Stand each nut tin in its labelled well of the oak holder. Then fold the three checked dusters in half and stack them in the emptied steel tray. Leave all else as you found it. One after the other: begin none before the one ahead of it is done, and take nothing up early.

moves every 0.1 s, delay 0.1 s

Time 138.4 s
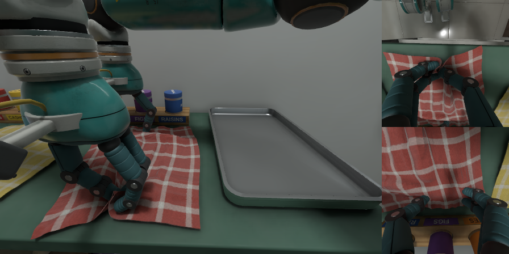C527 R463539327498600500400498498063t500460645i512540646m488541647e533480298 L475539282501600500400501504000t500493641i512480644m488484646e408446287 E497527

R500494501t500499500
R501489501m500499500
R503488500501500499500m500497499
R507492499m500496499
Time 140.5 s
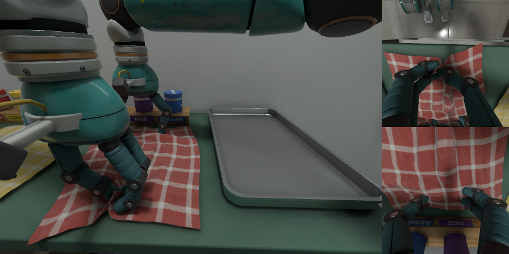C527 R472540326499600500400499492064t500458645i512539646m488539646e542482300 L475539282501600500400501504000t500493641i512480644m488484646e408446287 E497527

R501507500t500501501i500501501m500501501
R501506500m500502501
R501505500
R501505500
R501504500
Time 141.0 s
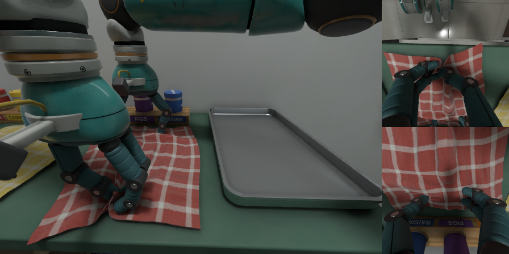C527 R472539326499600500400499492064t500459646i512540647m488540646e543482300 L475539282501600500400501504000t500493641i512480644m488484646e407446287 E497527

hold
Ri500501500m500502500
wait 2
Rt500506500i500494500m500495500
Rt500512500i500488500m500488500
hold
Rt500499500i500488500m500488500
Ri500488500m500488500
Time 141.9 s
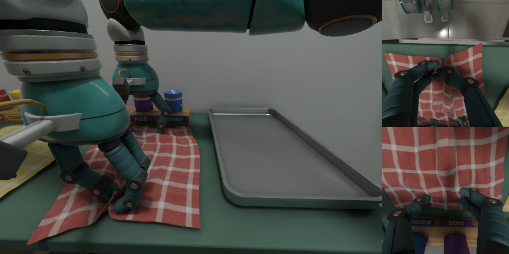C527 R472539326499600500400499492051t500463646i512531647m488532647e543482300 L475539282501600500400501504000t500493641i512480644m488484646e408446287 E497527

R500504500t500510498i500495499m500494499
Rt500524494i500488496m500488496
Rt500535489i500480493m500480493
Rt500530489i500479493m500478493
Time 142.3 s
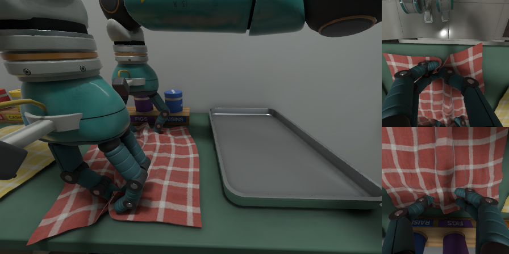C527 R472540326499600500400499492020t500482641i512518644m488520644e543482300 L475539282501600500400501504000t500493641i512480644m488484646e408446287 E497527

R501502500t500519493i500483495m500482495
R500502500t500507499i500490498m500490498
Rt500501503i500496501m500495501
Rt500497504i500499501m500499501
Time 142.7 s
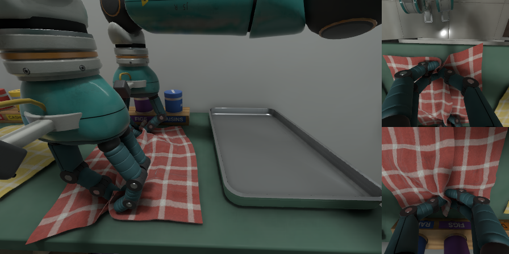C527 R472540326499600500400499492000t500495638i512508642m488509642e543482300 L475539282501600500400501504000t500493641i512480644m488484646e408446287 E497527

Rt500495504i500501502m500500502
Rt500495504i500502502m500502502
Rt500495503i500503502
Rt500496503m500503503
Rt500496502i500504502
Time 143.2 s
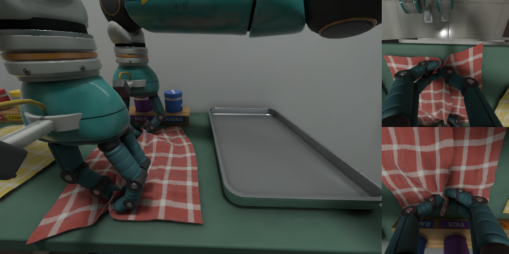C527 R472540326499600500400499492001t500490643i512508644m488508644e543482300 L475539282501600500400501504000t500493641i512480644m488484646e408446287 E497527

Rt500496502m500504502
Ri500503502m500504502
Rt500496502
Rt500501500i500500501m500501501
Rt500510496i500492498m500493498
Rt500519490i500485494m500486494
Rt500521488i500482492m500483492
